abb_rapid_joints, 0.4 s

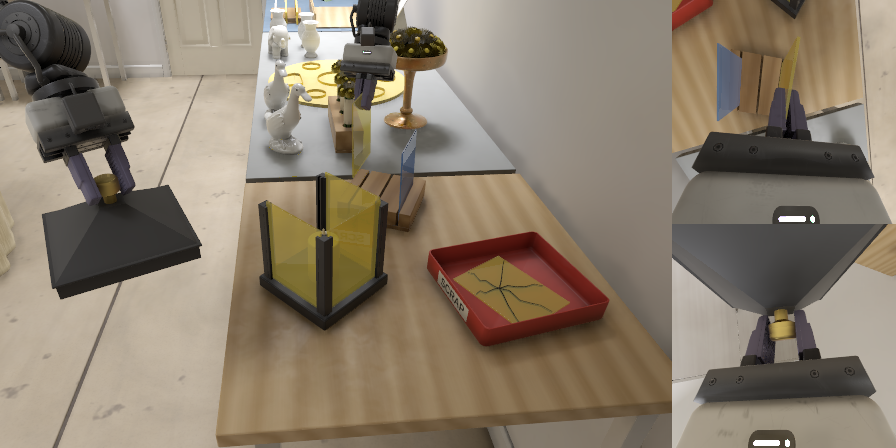R joints 74 23 -90 87 47 -55 50, 641 -25 1086, 55 27 -79, -44 90 0, 27. L joints -46 51 22 135 -125 58 -13, 284 382 1021, 45 -27 -85, -56 -83 -4, 3. Torso joints 515. Base. Camera 1185 101 1376, -80 21 -56, 24 97 1
T_ROB_R: MoveAbsJ [73.6,22.9,-90.3,87.0,46.9,-55.0,50.0], vmax, fine, tool0;
T_ROB_R: g_MoveTo 26.9;
T_ROB_L: MoveAbsJ [-45.9,50.8,21.6,135.3,-125.4,57.5,-13.0], vmax, fine, tool0;
T_ROB_L: g_MoveTo 2.6;
Set_torso [515.4];
Set_base [0.0,0.0,0.0];

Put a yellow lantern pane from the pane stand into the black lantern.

T_ROB_R: MoveAbsJ [73.6,22.9,-90.2,87.1,47.0,-55.0,50.0], vmax, fine, tool0;
T_ROB_R: g_MoveTo 0.0;
T_ROB_L: MoveAbsJ [-47.4,52.1,26.8,138.6,-122.2,60.4,-11.2], vmax, fine, tool0;
T_ROB_L: g_MoveTo 0.0;
